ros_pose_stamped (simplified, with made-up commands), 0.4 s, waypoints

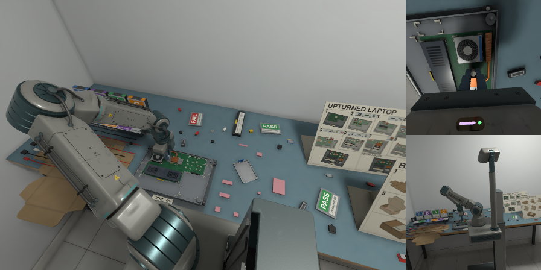R 239 -368 46, -3 0 -100, -1 -100 0, 12. Base. Head -74 49. Camera -55 75 770, 18 -64 -75, -96 -27 0
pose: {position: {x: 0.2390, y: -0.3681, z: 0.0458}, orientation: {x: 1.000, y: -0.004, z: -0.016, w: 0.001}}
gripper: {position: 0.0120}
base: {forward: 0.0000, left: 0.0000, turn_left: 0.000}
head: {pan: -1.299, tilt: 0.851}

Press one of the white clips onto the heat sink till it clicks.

pose: {position: {x: 0.2346, y: -0.3673, z: 0.0438}, orientation: {x: 1.000, y: -0.004, z: -0.017, w: 0.002}}
gripper: {position: 0.0000}
